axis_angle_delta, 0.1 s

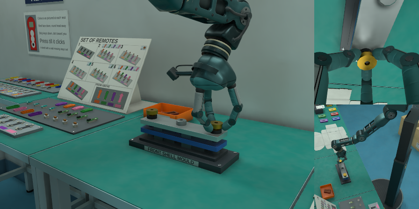R 453 249 94, 11 7 -99, 84 52 13, 23, tips 0 -19 151, 17 10 151, -19 11 152. Base. Camera 250 -390 313, 10 96 -25, 99 -11 0

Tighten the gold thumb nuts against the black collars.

position: 0.1 -0.1 0.2; rotation: 0.00 0.01 -1.00 27.8; gripper: 0.8; thumb: 0.0 2.4 -1.4; index: -3.1 -1.7 -2.2; middle: 3.3 -1.9 -2.5
base: 0.0 0.0 0.0
